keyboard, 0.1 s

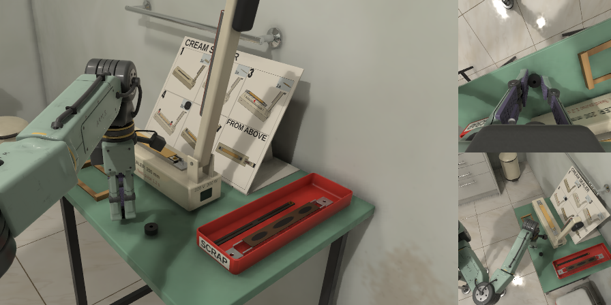R -181 440 640, 0 100 0, -32 0 95, 23. Base. Camera 477, 2 44 90, 100 -5 0

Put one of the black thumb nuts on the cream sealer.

> r1 x23
